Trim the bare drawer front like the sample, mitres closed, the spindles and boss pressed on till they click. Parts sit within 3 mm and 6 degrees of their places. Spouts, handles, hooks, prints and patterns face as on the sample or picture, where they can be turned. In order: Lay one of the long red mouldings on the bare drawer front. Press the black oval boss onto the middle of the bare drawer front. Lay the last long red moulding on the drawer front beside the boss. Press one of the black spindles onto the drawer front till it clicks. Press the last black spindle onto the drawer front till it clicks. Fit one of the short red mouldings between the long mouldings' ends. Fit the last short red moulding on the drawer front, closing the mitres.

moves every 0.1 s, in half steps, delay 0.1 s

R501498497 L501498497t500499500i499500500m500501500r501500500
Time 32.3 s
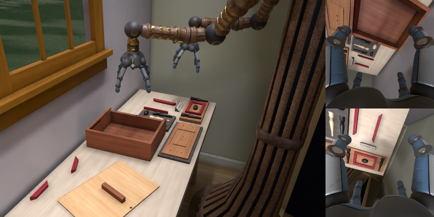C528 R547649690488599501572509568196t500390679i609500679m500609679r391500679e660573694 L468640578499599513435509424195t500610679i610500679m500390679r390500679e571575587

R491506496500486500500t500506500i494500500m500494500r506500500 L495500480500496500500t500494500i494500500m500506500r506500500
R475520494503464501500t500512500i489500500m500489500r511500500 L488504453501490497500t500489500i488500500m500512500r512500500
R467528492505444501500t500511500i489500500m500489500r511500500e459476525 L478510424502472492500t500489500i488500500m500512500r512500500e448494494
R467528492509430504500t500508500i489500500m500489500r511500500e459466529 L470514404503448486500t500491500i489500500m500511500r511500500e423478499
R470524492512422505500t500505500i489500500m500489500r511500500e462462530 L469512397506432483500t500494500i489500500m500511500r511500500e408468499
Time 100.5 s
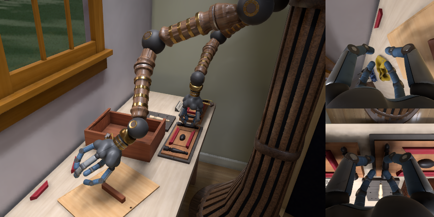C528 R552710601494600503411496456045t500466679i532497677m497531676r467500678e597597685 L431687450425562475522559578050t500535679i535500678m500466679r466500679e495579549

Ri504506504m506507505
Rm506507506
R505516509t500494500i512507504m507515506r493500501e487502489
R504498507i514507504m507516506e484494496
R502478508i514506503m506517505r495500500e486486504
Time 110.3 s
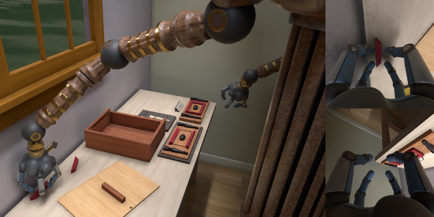C528 R617687629487582556419459541061t500460679i540500679m500540679r461500679e710570567 L382716459491600503588506548050t500535679i535500678m500466679r466500679e462578484

L502504499
hold
hold
L502504499t500498500i498500500m500503500r503500500
L500508500t500496500i496500500m500505500r505500500
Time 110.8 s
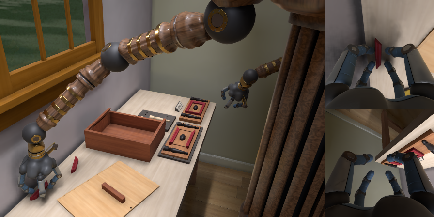C528 R617687629487582556419459541061t500460679i540500679m500540679r461500679e710570567 L382717459491600503588506548047t500534679i534500679m500467679r467500679e462579483

L501506497t500496500i496500500m500505500r505500500
L499500498t500496500i496500500m500505500r505500500
Lt500496500i496500500m500505500r505500500
Lt500496500i496500500m500505500r505500500
Lt500496500i495500500m500505500r505500500
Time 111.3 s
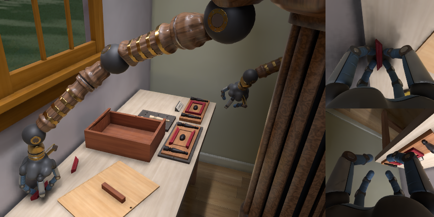C528 R617687629487582556419459541061t500460679i540500679m500540679r461500679e710570567 L381718459491600503588506548033t500527679i528500679m500474679r474500679e462580482

Lt500496500i495500500m500505500r505500500
Lt500496500i495500500m500501500r501500500
Lt500501500i499500500m499502499r502500499
Lt500498499i496500498m499506497r506499497
hold
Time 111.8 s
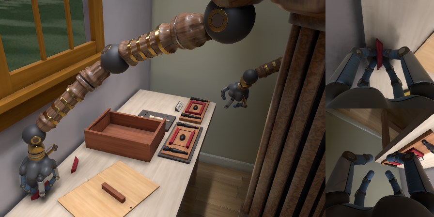C528 R617687629487582556419459541061t500460679i540500679m500540679r461500679e710570567 L381718459491600503588506548029t500525679i525499679m501476679r476501679e462580483

Li497501498
hold
L505492497m498504498
L519472493t500498499r504498498
L538450486i497502499
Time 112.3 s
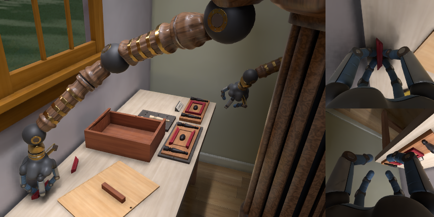C528 R617687629487582556419459541061t500460679i540500679m500540679r461500679e710570567 L383716458491600503588506548027t500524679i524499678m501478678r477501679e463577485

L559426481498502501500e537460574
L570408477497506499500e542448578
L578400479499512498500e537436571
L584404485499518498500e539436565
L592418506498524497500e554446568
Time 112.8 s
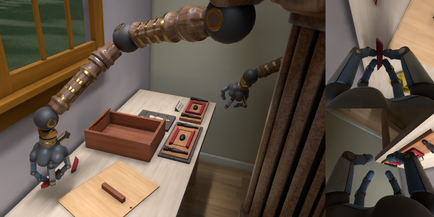C528 R617687629486582556419459541061t500460679i540500679m500540679r461500679e710570567 L402692454490599503591508540027t500524679i524500678m501478678r477501679e473561505

L599434529500528496500i497503499m497503499r504497499e569454568
L600458555500528496500e582466568
L597480573498528497500e592476564
L594494584498530497500e600486559
L592498587498530497500e603486552
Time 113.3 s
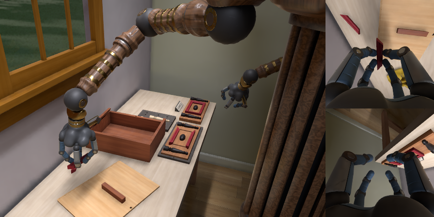C528 R617687629487582556419459541061t500460679i540500679m500540679r461500679e710570567 L428682470493600505599506514028t500524679i524500679m501477679r477501679e496552523

L592500587498530497500e601484545
L592500587500528496500e602482539
L589500587501528497500e607482534
L589500587499530498500e604482526
L589500587499528498500t500497498r505496497e603480520
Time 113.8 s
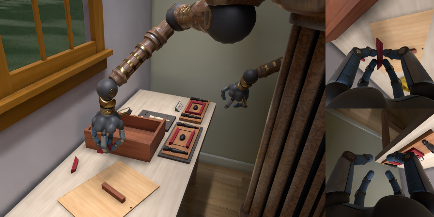C528 R617687629486582556419459541061t500460679i540500679m500540679r461500679e710570567 L456682497496600504598505483028t500524679i524500679m501477679r477501679e526547533

L589500587499528498500e600474515
L589500587498528497500e596480508
L589500587500528496500e591478504
L589500587501530497500e586474500
L588500585499530498500e586478495
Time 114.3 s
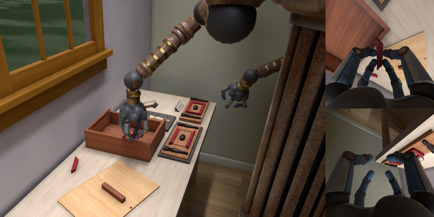C528 R617687629486582556419459541061t500460679i540500679m500540679r461500679e710570567 L479682519499600504591503459027t500524678i524500679m501477679r477501679e553541535

L589500587499528498500e579480492
L589500587499528498500e577484489
L589498587499528498500e583498483
L587498588499528498500e605536470
L589500587500528500500e621572453
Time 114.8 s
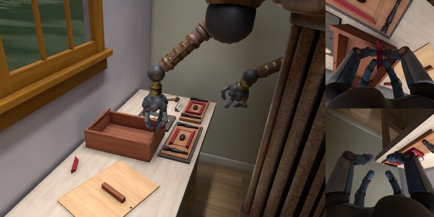C528 R617687629486582556419459541061t500460679i540500679m500540679r461500679e710570567 L503682544501600502577501436027t500524678i524500679m501477679r477501679e578540531

L591500586500530500500e599562455
L591498586499530498500e563524469
L588500585499528498500e537512480
L587502588500528500500e529512483
L586508586500528500500e520518486
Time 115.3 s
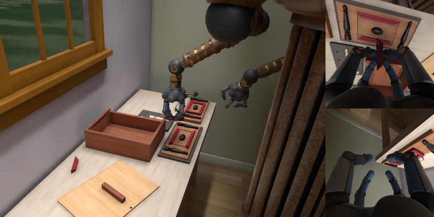C528 R617687629486582556419459541061t500460679i540500679m500540679r461500679e709570567 L528682569501600500557499418027t500524678i524500679m501477679r477501679e597549522

L579532578500522500500e502536492
L570556567502516499500e485558498
L547584544502510499500t500498499m496504498r504497498e470576497
L523596523502506499500e459582497
L506580506e461566497
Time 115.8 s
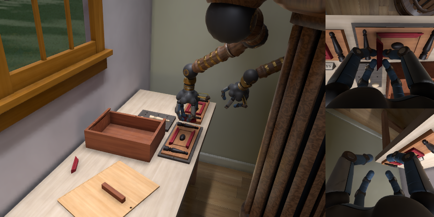C528 R617687629486582556419459541061t500460679i540500679m500540679r461500679e709570567 L545702585500600498544498410027t500524678i524500679m501477679r477501679e593564520

L499552498e471544499
L497524495
hold
hold
L499498498
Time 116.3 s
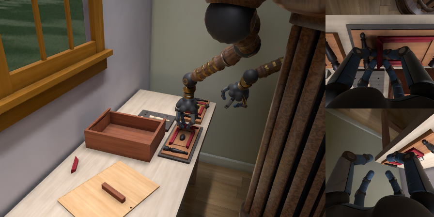C528 R617687629486582556419459541061t500460679i540500679m500540679r461500679e709570567 L545707585501600499544499410027t500524678i524500679m501477679r477501679e590570519

hold
hold
hold
hold
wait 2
L498498497
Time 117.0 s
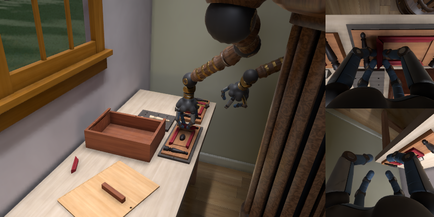C528 R617687629486582556419459541061t500460679i540500679m500540679r461500679e709570567 L545707585501600499544499410027t500524678i524500679m501477679r477501679e590570519

hold
hold
L498498497
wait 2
L498510492514498496500e508510493
L496522489526498494500e519518484
L496522489520498495500e511524484
L497516495e501530486
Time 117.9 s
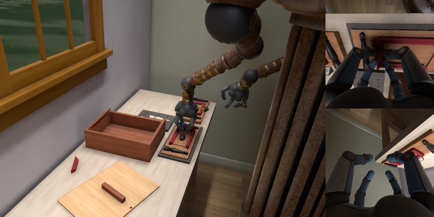C528 R617687629486582556419459541061t500460679i540500679m500540679r461500679e709570567 L544711584504599512546509411027t500524678i524500679m501477679r477501679e593572517

L498512497e497530488
L498508497e499524487
L500502496498500501500e498516492
L499500494495500503500e493508500
L499500494
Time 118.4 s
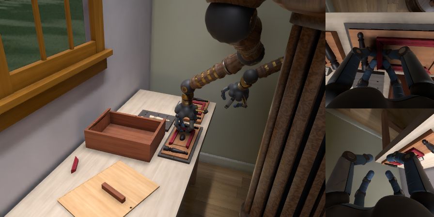C528 R617687629486582556419459541061t500460679i540500679m500540679r461500679e709570567 L544713584503599510545507411027t500524678i524500679m501477679r477501678e594577515

hold
hold
L501500497494500501500i497502498m497503498r502498499
L500502500486500504500t500499500i499501500m499501500r501499500
Lt500501500i501500500m500499500r499500500
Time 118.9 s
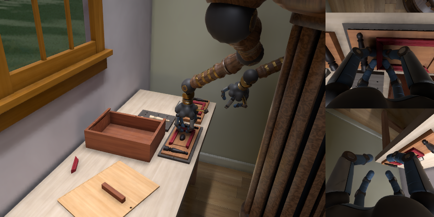C528 R617687629486582556419459541061t500460679i540500679m500540679r461500679e709570567 L544713584501600504545503411028t500524678i524499678m501477679r477501679e592578515

L498500497t500502500i502500500m500499500
L500498496500500500500t500503500i502501500m499498500r497500500
Lt500503500i502501500m499497500r496500500
L500496496t500506500i506501500m499492500r491499500
L498494497i506500500m499493500
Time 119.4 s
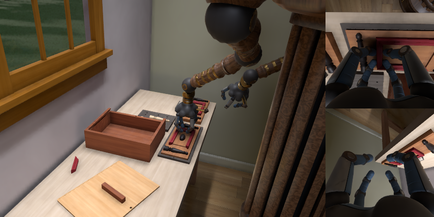C528 R617687629486582556419459541061t500460679i540500679m500540679r461500679e709570567 L544713584501600503545502411036t500528678i528500679m501472679r473501678e592578515

L499488498t500504501r494499501
L499484498
L501488497
hold
hold
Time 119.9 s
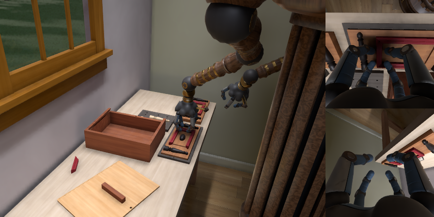C528 R617687629486582556419459541061t500460679i540500679m500540679r461500679e709570567 L544711584501600503545502411045t500533679i532500679m501467679r467500679e593577515

hold
L499468498t500505500i506500500m499495500r495500500
L496432498t500506500m499494500r494500500e521456508
L489400490500504500500e529434513
L476388479498508501500m500497500e531430509
L448402459498514501500i501500500e518446508
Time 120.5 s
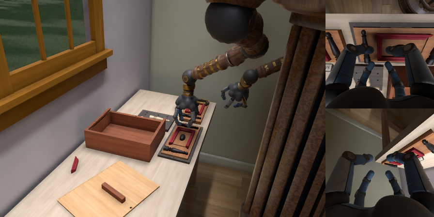C528 R617687629486582556419459541061t500460679i540500679m500540679r461500679e709570567 L542695583501600503543503410056t500538679i538500679m500462679r462500679e601563516

L419428439498522501500e498464513
L402462426497526499500e476484519
L395486421497526499500e463506520
L391498418498526501500e456522517
L393500417498526501500e454526516
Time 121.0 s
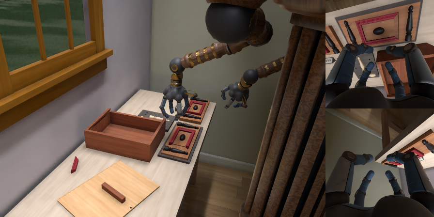C528 R617687629486582556419459541061t500460679i540500679m500540679r461500679e709570567 L519682565501600502523502403058t500538679i538500679m500461679r462500679e596559520

L394500419500526500500e446534516
L394500419500528500500e442534516
L394498419499528503500e436536515
L393498417499526503500e433538512
L394500419498526501500e426542509
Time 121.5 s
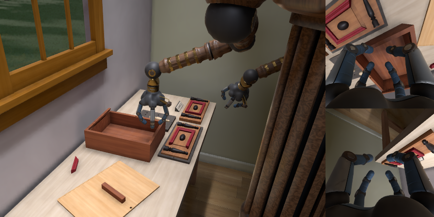C528 R617687629486582556419459541061t500460679i540500679m500540679r461500679e710570567 L490682544501600502497502400058t500538679i538500679m500461679r462500679e580568524

L395500418498528501500e421540508
L395500421499528503500e416542503
L395500421501526502500e413544498
L394498419500526500500e408542494
L395498418498526501500e404538492
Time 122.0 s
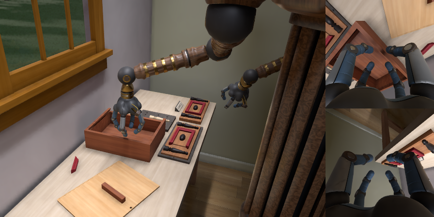C528 R617687629486582556419459541061t500460679i540500679m500540679r461500679e710570567 L461682522501600501471501404058t500538679i538500679m500461679r462500679e556580525

L395500421499526503500e403538486
L393502422501526502500e400536480
L393514429501526502500e395538472
L391532442499526503500e392538464
L393556466499524503500e395538456
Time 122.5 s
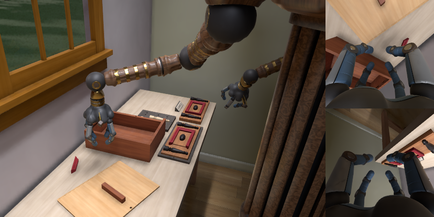C528 R617687629486582556419459541061t500460679i540500679m500540679r461500679e710570567 L431684502501600500448501415058t500538679i538500679m500461679r462500679e527590518

L401576487501520502500e398536449
L414586505501514502500e407530446
L426586516e417524447
L448566519e438516458
L469544514e462510471
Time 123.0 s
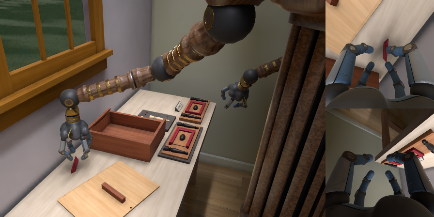C528 R617687629486582556419459541061t500460679i540500679m500540679r461500679e710570567 L407706501502600499437500423058t500538679i538500679m500461679r461500679e502597504

L485518509
L497504502502500503500
hold
L503498501
hold
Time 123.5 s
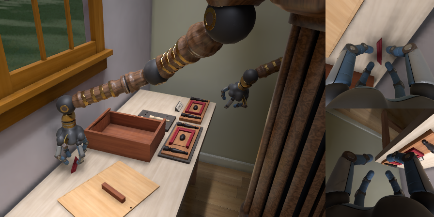C528 R617687629486582556419459541061t500460679i540500679m500540679r461500679e710570567 L404709502500600500437500423058t500538679i538500679m500461679r462500679e500598503

hold
hold
hold
L502510499t500497500i497500500m500503500r503500500
L503522501t500495500i495500500m500505500r505500500
L503532501t500495500i495500500m500505500r505500500
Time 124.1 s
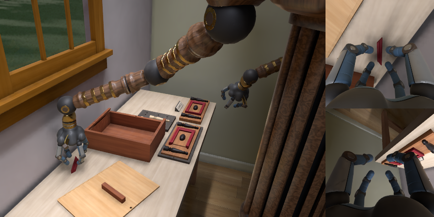C528 R617687629486582556419459541061t500460679i540500679m500540679r461500679e710570567 L405713503500600500437500422051t500535679i535500679m500464679r465500679e500599502

L500532500t500495500i495500500m500505500r506500500
L499526498t500495500i495500500m500505500r506500500
L499516498t500495500i495500500m500505500r506500500
L501506497t500495500i495500500m500505500r506500500
Lt500495500i495500500m500505500r506500500
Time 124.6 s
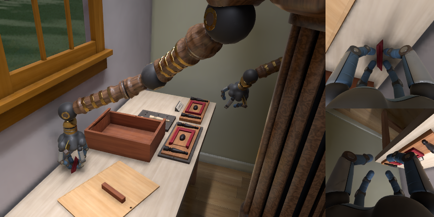C528 R617687629486582556419459541061t500460679i540500679m500540679r461500679e710570567 L404718503500600500437500422038t500528679i529500679m500471679r472500679e498601498

Lt500495500i495500500m500505500r506500500
Lt500495500i494500500m500506500r506500500
Lt500497500i497500500m500501500r502500500
Lt500497498i495501497m500505497r505500497
Lm499505497
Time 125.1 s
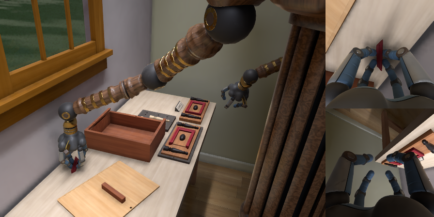C528 R617687629486582556419459541061t500460679i540500679m500540679r461500679e710570567 L404718503500600500437500422029t500523679i525499680m501475679r477501680e498601499

Lr505499497
L501500497r504498498
L502500499
hold
hold
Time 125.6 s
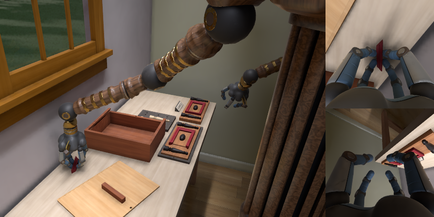C528 R617687629486582556419459541061t500460679i540500679m500540679r461500679e710570567 L405718503500600500437500422028t500523678i524499678m501476679r478501679e498601499

hold
L518478491e518492519
L536452486i496503498m498503498r503497498e546488538
L554428482500496500500e569484550
L567412476500492500500e580478552
L575404477499484498500e585472552
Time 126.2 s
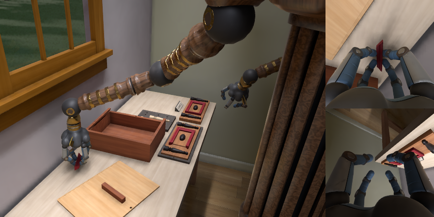C528 R617687629487582556419459541061t500460679i540500679m500540679r461500679e710570567 L413707500499600501438500421028t500523678i524499678m501476678r478501678e513598509

L579406481499476498500e581466550
L590418491499472498500e586460547
L599432506498470497500e591456544
L607454523498470497500e596458536
L612472536500470496500e601458528
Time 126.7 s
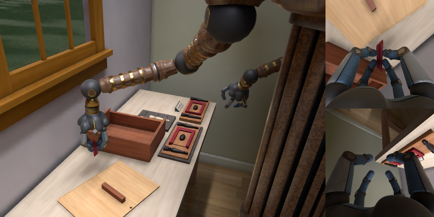C528 R617687629486582556419459541061t500460679i540500679m500540679r461500679e710570567 L437685499498600500458500409028t500523678i524499678m501476678r478501678e540587521

L613486545501468497500e601458521
L611496550499468498500e600456515
L612500555499470498500m497503499e597454510
L610500556501470497500e594452505
L609500554501470497500e589450501
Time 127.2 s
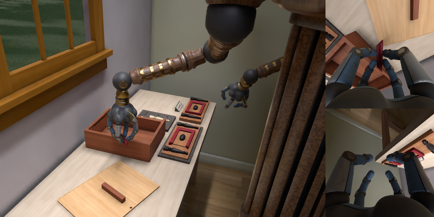C528 R617687629486582556419459541061t500460679i540500679m500540679r461500679e710570567 L468683513498600501487500401028t500523678i524499678m501475678r478501678e569575525

L608498552499472498500e586448495
L609498554499472498500e581448491
L610500551501470497500e577446489
L610500551501470497500e571448486
L608500552499470498500e567448483
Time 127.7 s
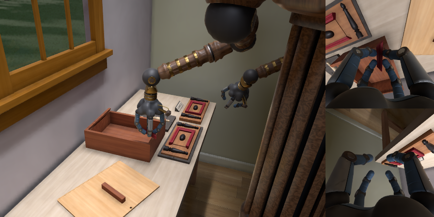C528 R617687629486582556419459541061t500460679i540500679m500540679r461500679e709570567 L499683528499600501515501401028t500523678i524499678m500475678r478501678e592561522

L606502553499472498500e559454481
L606510553499472498500e555460479
L596536548499474498500e539488479
L582564540502478499500e535544465
L551586523502486499500e515572470
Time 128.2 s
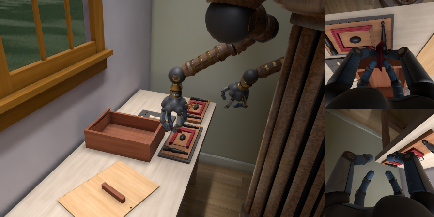C528 R617687629486582556419459541061t500460679i540500679m500540679r461500679e709570567 L527688542500600499540499408028t500523678i524499678m500475678r478501678e606557515

L526596508500494500500e491576482
L505578501e489572481
L499550498502498499500e496564474
L498522497e499538482
hold
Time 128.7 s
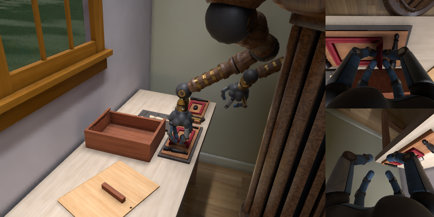C528 R617687629486582556419459541061t500460679i540500679m500540679r461500679e709570567 L532708545500600499545499411028t500523678i524499678m500475678r478501678e606573509

hold
hold
hold
hold
hold
hold
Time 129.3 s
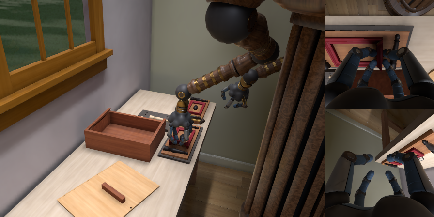C528 R617687629486582556419459541061t500460679i540500679m500540679r461500679e709570567 L532708545500600499545500411028t500523678i524499678m500475678r478501678e606573509

L498498497
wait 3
L502510499489502502500
L502518499481502504500
L500518500486500504500
L499516498
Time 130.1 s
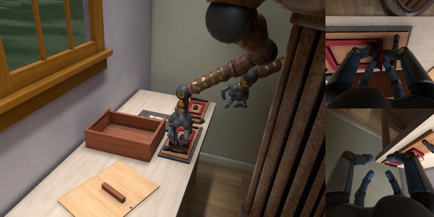C528 R617687629486582556419459541061t500460679i540500679m500540679r461500679e709570567 L533711545498600491545493411028t500523678i524499678m500475678r478501678e603576509

L498512497
L498506497
L500502500504500500500
L501502502506500499500
hold
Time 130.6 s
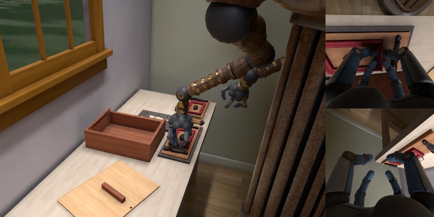C528 R617687629486582556419459541061t500460679i540500679m500540679r461500679e709570567 L533713545498600492545493411028t500523678i524499678m500476678r477501678e603577509

hold
L501502497507500496500i498502499m498502500r503498499
L497504495515500494500t500499500i499501500m499500500r501499500e506512490
L497502495t500501500i501500500m500499500r499500500
L498500497504502500500t500501500i501500500m500498500e505520485
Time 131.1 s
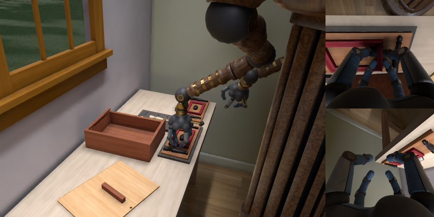C528 R617688629486582556419459541061t500460679i540500679m500540679r461500679e709570567 L532713545501600498545498411028t500524679i524499678m501476678r478501678e604578508

Lt500502500i502500500m499498500r497499500e503516489
Lt500503500i503500500m499497500r497499500
L499498498t500507500i506501500m499494500r492499500
L501496497t500509500i509501500m500491500r490499500
L501490497i505501501m500494501r493499501
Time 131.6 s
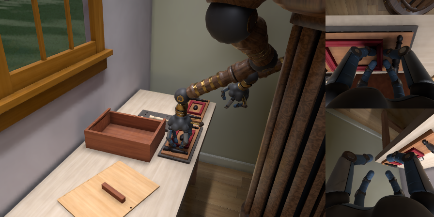C528 R617687629486582556419459541061t500460679i540500679m500540679r461500679e709570567 L532713546501600499544499410042t500531678i531500678m500469678r470501678e605580506

L500484496t500502501m500498501
Lr500500501
L499496498t500499500
hold
hold
